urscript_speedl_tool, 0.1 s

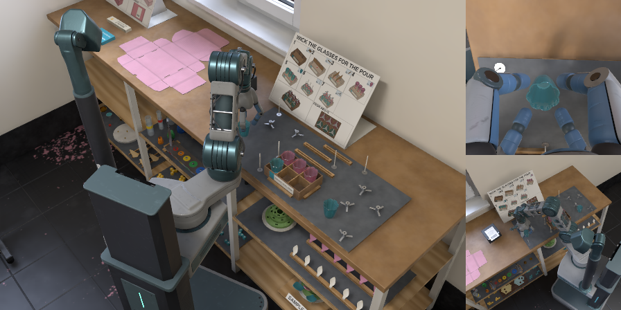R -10 1307 1509, 0 100 0, 100 0 -5, 57, tips 0 -38 157, 38 0 157, 0 38 158, -38 0 158. Base. Camera 1385, -3 70 71, 100 4 0

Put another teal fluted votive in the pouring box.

speedl(in_tool([-0.002, 0.000, 0.027, 0.00, 0.00, 0.00]), a=5)
rq_move(163)
set_thumb([0.000, 0.000, 0.000])
set_index([0.000, 0.000, 0.000])
set_middle([0.000, 0.000, 0.000])
set_ring([0.000, 0.000, 0.000])
set_base([0.000, 0.000, 0.00])
